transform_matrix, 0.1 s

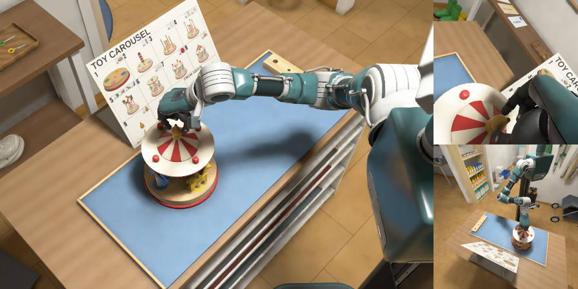R 479 -333 251, 0 -1 -100, 94 -33 1, 14, tips 15 26 124, 15 66 125, 7 44 67, -10 41 59, -21 41 54. Base. Camera 392 365 1193, -1 -56 -83, -100 2 1
matrix: 0.333 0.943 0.003 0.479 0.943 -0.333 -0.014 -0.333 -0.012 0.007 -1.000 0.251; gripper: 0.014; thumb: 0.015 0.026 0.124; index: 0.015 0.066 0.125; middle: 0.007 0.044 0.067; ring: -0.010 0.041 0.059; little: -0.021 0.041 0.054
base: 0.000 0.000 0.000

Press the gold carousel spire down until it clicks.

matrix: 0.333 0.943 0.003 0.479 0.943 -0.333 -0.014 -0.333 -0.013 0.008 -1.000 0.266; gripper: 0.026; thumb: 0.015 0.018 0.124; index: 0.015 0.075 0.125; middle: 0.007 0.045 0.069; ring: -0.010 0.040 0.062; little: -0.021 0.041 0.056
